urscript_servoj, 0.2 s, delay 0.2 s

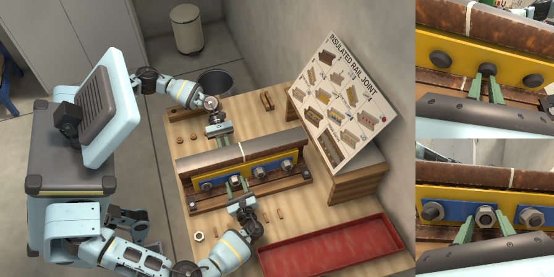R joints 91 35 -91 68 0 58 -133, 568 -68 98, -2 100 1, 95 1 30, 49. L joints 94 40 -82 82 -42 47 -78, 568 78 97, 3 -91 -42, -100 -4 1, 16. Torso joints 408. Base. Camera 458 -764 1316, 4 61 -79, 97 -21 -12
servoj([1.5939, 0.6124, -1.5813, 1.1864, 0.0085, 1.0151, -2.3247]) # right
rq_move(142) # right
servoj([1.6476, 0.7047, -1.4356, 1.4306, -0.7258, 0.8199, -1.3623]) # left
rq_move(217) # left
set_torso([0.408])
set_base([0.000, 0.000, 0.0000])

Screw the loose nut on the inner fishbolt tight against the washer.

servoj([1.5758, 0.6154, -1.5472, 1.1892, -0.0212, 1.0141, -2.3937]) # right
rq_move(189) # right
servoj([1.6487, 0.6970, -1.4380, 1.4357, -0.7277, 0.8098, -1.3558]) # left
set_base([0.000, 0.000, -0.0003])
